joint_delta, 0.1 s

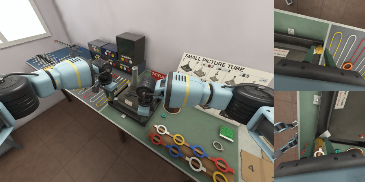R joints 107 17 -93 90 -100 84 -5, 500 -39 70, 0 0 -100, 98 -21 0, 33. L joints 113 19 -101 58 -87 77 3, 637 161 74, 0 0 -100, 59 81 0, 33. Torso joints 405. Base. Head 0 44. Camera 196 0 553, 72 0 -70, -1 -100 0

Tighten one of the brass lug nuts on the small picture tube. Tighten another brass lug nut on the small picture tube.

R508498489499508492226500 L503497491498504499776500 B500500500
